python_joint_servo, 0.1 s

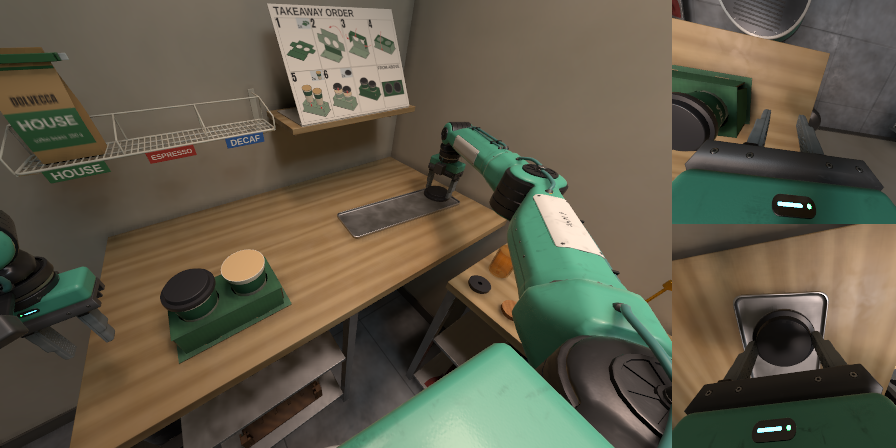R joints 87 53 -85 29 87 -89 -122, 661 -727 47, 0 1 -100, -99 -13 0, 80. L joints 114 55 -107 123 -74 87 -108, 461 238 134, -6 0 -100, -11 99 1, 39. Torso joints 574. Base. Camera 133 -39 516, 70 -34 -63, -44 -90 0
right.servo_j([1.520, 0.922, -1.487, 0.499, 1.525, -1.561, -2.121])
right.gripper.move(0.080)
left.servo_j([1.989, 0.960, -1.860, 2.146, -1.293, 1.516, -1.893])
left.gripper.move(0.039)
torso.move(0.574)
base.move(0.000, 0.000, 0.000)

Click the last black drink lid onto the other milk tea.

right.servo_j([1.595, 0.999, -1.516, 0.706, 1.528, -1.627, -1.991])
right.gripper.move(0.077)
left.servo_j([1.985, 0.962, -1.857, 2.148, -1.296, 1.517, -1.891])
torso.move(0.575)
